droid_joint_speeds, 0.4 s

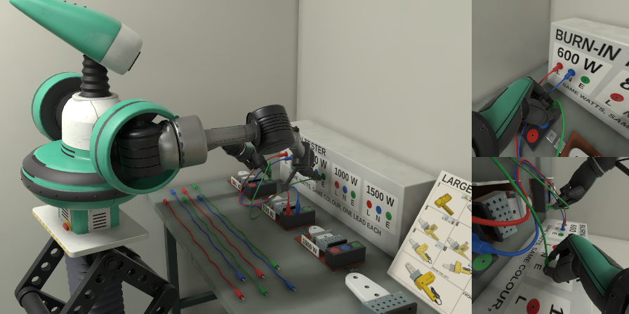R joints 98 16 -129 61 20 1 27, 714 -31 921, 78 -7 -62, 8 100 -2, 2, tips 14 35 124, 16 58 126, 6 44 67, -10 41 60, -21 40 54. L joints 35 12 -20 78 1 -58 81, 681 166 888, 43 -46 -78, -69 -72 4, 1, tips 14 -35 124, 16 -58 126, 7 -44 68, -10 -42 60, -21 -40 54. Torso joints 293. Base. Camera -411 -1151 1559, 55 76 -34, 81 -59 -2

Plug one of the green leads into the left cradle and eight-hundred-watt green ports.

[0.00, 0.00, 0.00, -0.01, 0.00, 0.00, 0.00, 1.00, 0.000, 0.000, 0.000, 0.000, 0.000, 0.000, 0.000, 0.000, 0.000, 0.000, 0.000, 0.000, 0.000, 0.000, 0.000, 0.00, 0.00, 0.00, -0.03, -0.01, 0.03, 0.00, 1.00, 0.000, 0.000, 0.000, 0.000, 0.000, 0.000, 0.000, 0.000, 0.000, 0.000, 0.000, 0.000, 0.000, 0.000, 0.000, 0.000, 0.000, 0.000, 0.000]
